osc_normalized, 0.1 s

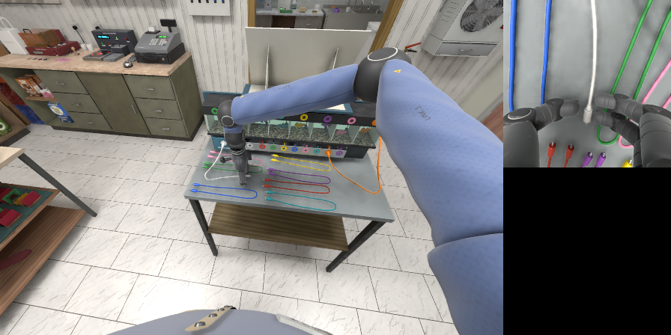R 717 122 7, 8 -9 -99, 98 20 6, 21, tips 0 -22 159, 15 21 160, -15 21 160. Base. Camera 137 8 706, 68 9 -73, 13 -99 0

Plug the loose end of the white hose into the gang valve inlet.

[0.005, 0.001, -0.001, 0.000, 0.000, 0.000, 0.72, 0.000, 0.000, 0.000, 0.000, 0.000, 0.000, 0.000, 0.000, 0.000, 0.000, 0.000, 0.000]
